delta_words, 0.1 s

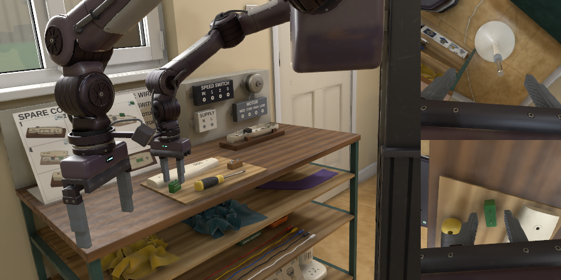R -140 385 1036, 0 100 0, -88 0 48, 42. L -191 269 553, 0 100 0, -34 0 -94, 110. Base. Camera 1182, -2 26 97, 100 8 0

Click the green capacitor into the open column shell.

R down 11 tipaway 0 L right 0 tipaway 0 B500500500
